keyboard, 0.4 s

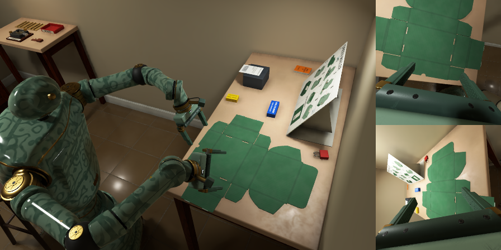R 15 792 582, 69 60 41, -18 68 -71, 110. L -61 828 803, 32 93 -20, -53 0 -85, 110. Base. Camera 983, -8 69 71, 99 12 0

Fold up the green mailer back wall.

L> d35 f43 w2 q1
